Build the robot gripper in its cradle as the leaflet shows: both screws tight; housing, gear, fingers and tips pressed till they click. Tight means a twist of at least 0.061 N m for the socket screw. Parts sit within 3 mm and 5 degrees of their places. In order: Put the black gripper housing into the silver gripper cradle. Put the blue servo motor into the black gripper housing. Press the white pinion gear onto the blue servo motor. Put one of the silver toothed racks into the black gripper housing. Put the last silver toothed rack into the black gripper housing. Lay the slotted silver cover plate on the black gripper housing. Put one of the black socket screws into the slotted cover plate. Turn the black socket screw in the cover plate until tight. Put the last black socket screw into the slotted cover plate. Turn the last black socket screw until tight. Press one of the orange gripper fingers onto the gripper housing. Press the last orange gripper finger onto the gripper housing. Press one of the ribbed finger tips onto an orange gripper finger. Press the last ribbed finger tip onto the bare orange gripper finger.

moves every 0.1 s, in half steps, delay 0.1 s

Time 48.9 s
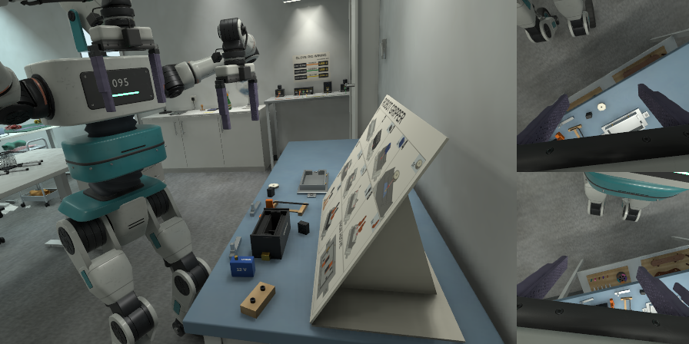C519 R426516441500600500560500580128e377461385 L484542490500600500560500580128e491485564

hold
R494496491
R485488479
R473488463
R464496451
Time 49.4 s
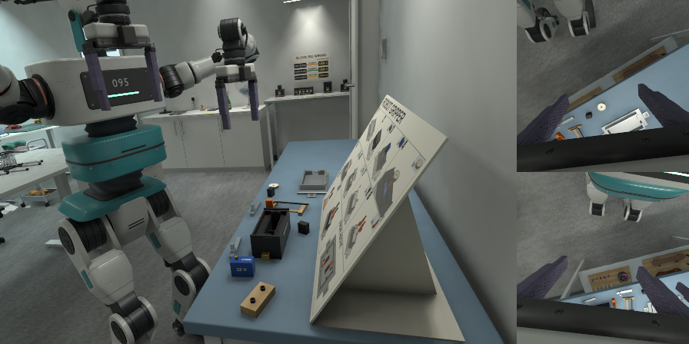C519 R422514436500600500560500580128e372462382 L484542490500600500560500580128e491485564

R466504453
R476512467
R488512482
hold
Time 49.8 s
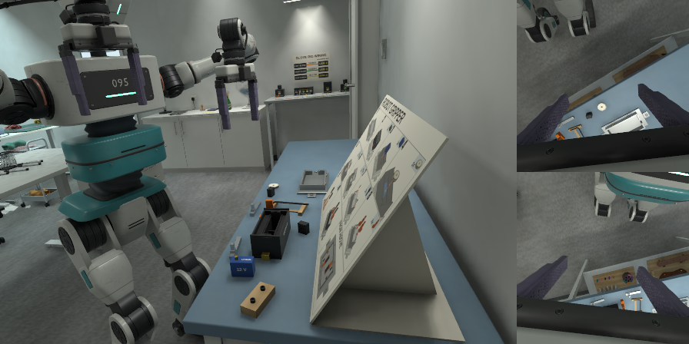C519 R417516429501600500560499580128e366466377 L484542490500600500560500580128e491485564

hold
hold
B500500496
B500500486
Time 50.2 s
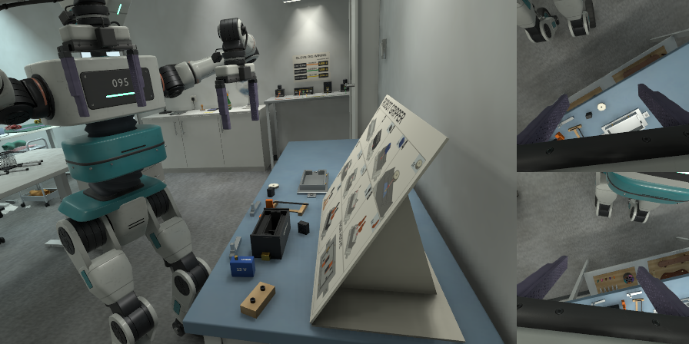C519 R416516429500600500561500580128e365466377 L484542489500600500561500579128e491485563

B500500472
R498500499 L500500498 B500500459
B500500447
L500500498 B500500438
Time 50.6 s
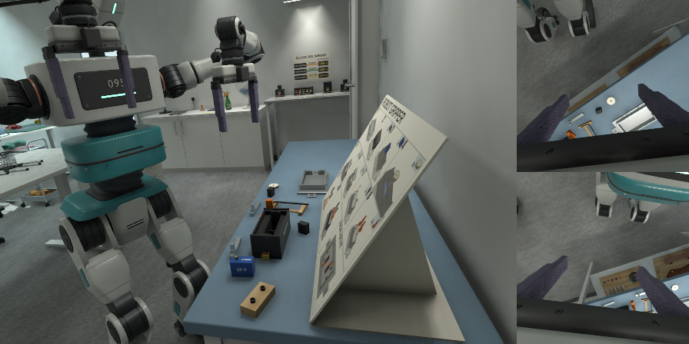C519 R408516424500600500570500572128e350466378 L482542476500600500570500572128e498485549

B500500432
B500500429
R498500500 B500500428
Re497494505 B500500429
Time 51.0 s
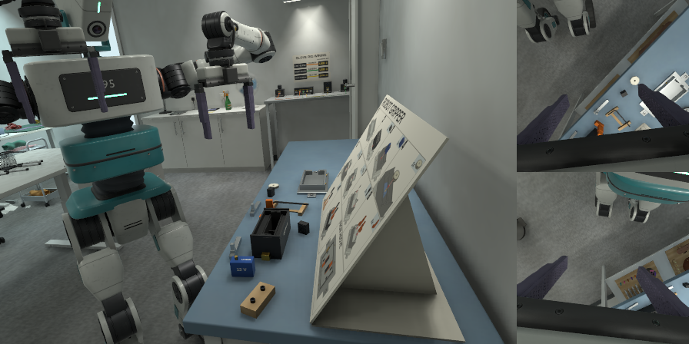C519 R393516419500600500582500558128e332466384 L476542456500600500582500557128e505485528

B500500434
B500500442
B500500452
B500500463
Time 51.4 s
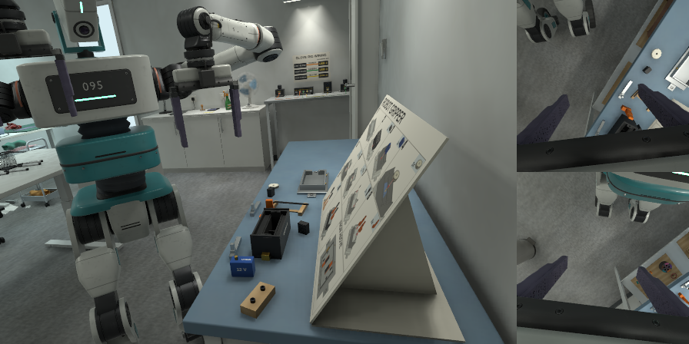C519 R377516417500600500592500539128e306466398 L465542436500600500592500539128e508485496

R502500500 B500500476
B500500490
R502500501 L502500501 B506500498
B518500501
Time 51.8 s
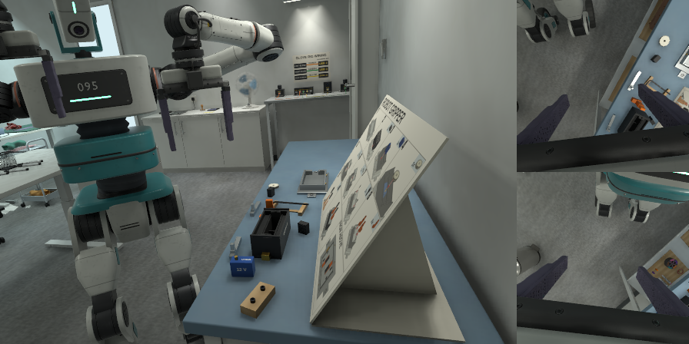C519 R373516416500600500594500535128e301466401 L463542431500600500594500535128e508485490

B531500500
R502502493 B543500500
B552500500
B558500500
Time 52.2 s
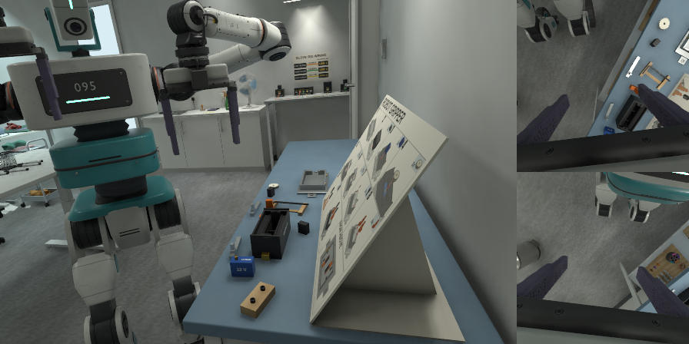C519 R379516403500600500594500535128e306465389 L468542418500600500594500535128e513485479

B561500499
B560500499
B557500500
L499500502 B550500500
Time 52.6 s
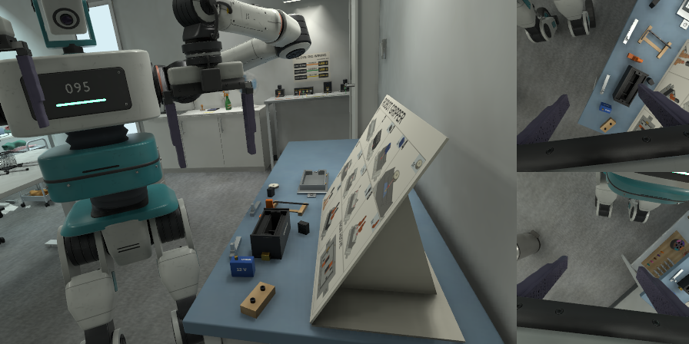C519 R388516377500600500594500535128e315465364 L478542392500600500594500535128e522485454

B541500500
B530500500
B517500500
B505500502
